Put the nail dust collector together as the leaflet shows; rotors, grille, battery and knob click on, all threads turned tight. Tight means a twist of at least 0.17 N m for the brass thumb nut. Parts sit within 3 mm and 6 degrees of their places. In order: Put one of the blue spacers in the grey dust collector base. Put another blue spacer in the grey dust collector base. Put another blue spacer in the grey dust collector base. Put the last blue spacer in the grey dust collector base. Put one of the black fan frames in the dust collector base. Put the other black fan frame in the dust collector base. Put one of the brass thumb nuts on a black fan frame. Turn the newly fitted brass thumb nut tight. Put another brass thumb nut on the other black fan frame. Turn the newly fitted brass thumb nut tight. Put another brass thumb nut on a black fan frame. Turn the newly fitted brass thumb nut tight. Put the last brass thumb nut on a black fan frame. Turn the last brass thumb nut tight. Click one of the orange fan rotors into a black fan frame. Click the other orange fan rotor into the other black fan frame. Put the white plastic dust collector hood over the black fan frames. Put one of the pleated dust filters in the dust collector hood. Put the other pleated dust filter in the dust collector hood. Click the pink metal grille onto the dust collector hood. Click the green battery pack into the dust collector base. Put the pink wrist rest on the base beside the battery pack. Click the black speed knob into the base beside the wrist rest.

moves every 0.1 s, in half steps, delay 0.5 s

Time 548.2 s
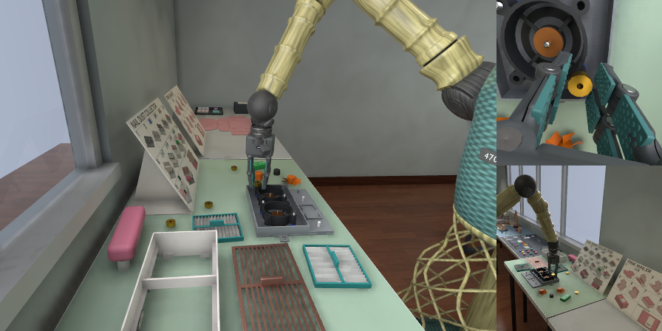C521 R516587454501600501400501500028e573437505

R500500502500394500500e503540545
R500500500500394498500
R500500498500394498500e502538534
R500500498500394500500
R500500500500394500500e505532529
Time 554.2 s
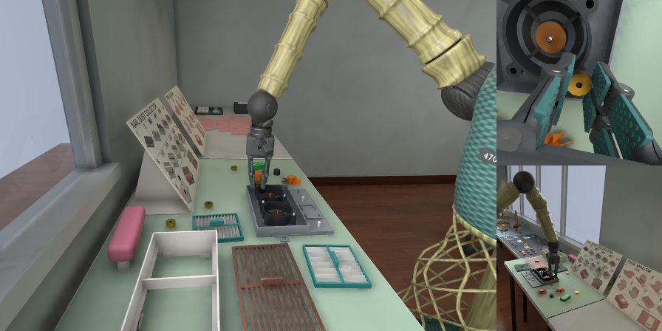C521 R516588454501600500400501509021e572428487

hold
hold
hold
hold
R500500500
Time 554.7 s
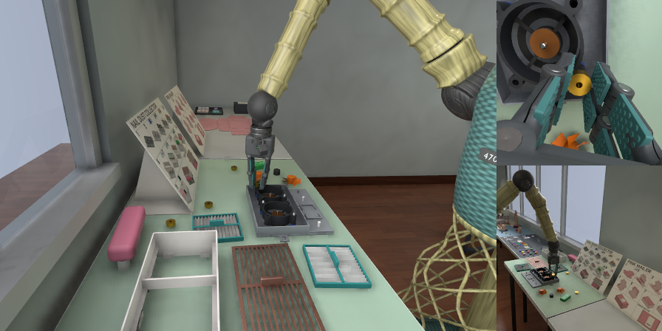C521 R516588454500600500403500526021e572427483

hold
hold
R500478500500498500500e512492514
R499458506500496500500e527484527
R493454521500480500500e528490548
R485466538500464498500e524504569
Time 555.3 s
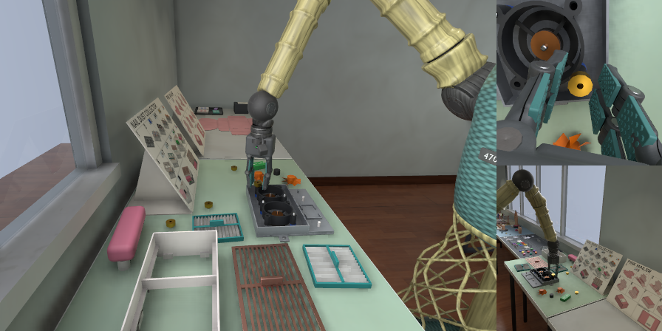C521 R516587454500600500404500528036e572427483

R477486554500450498500e514524584
R474502565500440500500e511538594
R476508568500438500500e509544594
R476508568502438500500e511546588
R476508568502438500500e514548584
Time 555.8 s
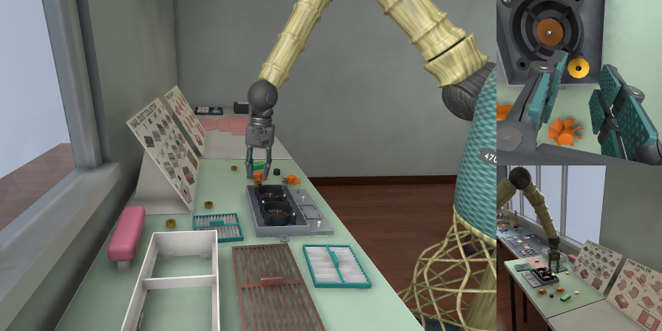C521 R514579458501600500401501513036e578425493

R476508568500438500500e516550579
R476506568500438500500e517548573
R474506567502438500500e516550568
R474508567502438500500
R476508566500438500500
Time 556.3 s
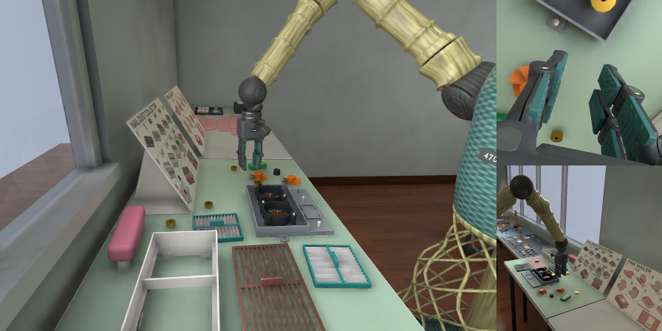C521 R508580477501600501410501457036e581437518

R476508566500438500500e518548553
R476508566500438500500e516548548
R478516562502442500500e509548539
R479524552502450500500
R486530531500468500500
